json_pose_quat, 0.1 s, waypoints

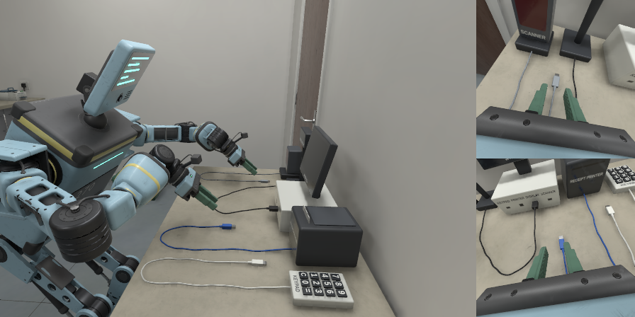R 565 -67 84, 73 15 -66, 20 -98 0, 31. L 649 314 54, 74 10 -66, 13 -99 0, 33. Base. Camera 765 -847 506, -15 93 -33, 99 17 3
{"right": {"position": [0.565, -0.067, 0.084], "rotation": [0.043, -0.906, -0.093, -0.410], "gripper": 0.031}, "left": {"position": [0.649, 0.314, 0.054], "rotation": [0.027, -0.909, -0.060, -0.411], "gripper": 0.033}, "base": [0.000, 0.000, 0.000]}

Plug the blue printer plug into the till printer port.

{"right": {"position": [0.565, -0.070, 0.074], "rotation": [0.031, -0.910, -0.068, -0.407]}}
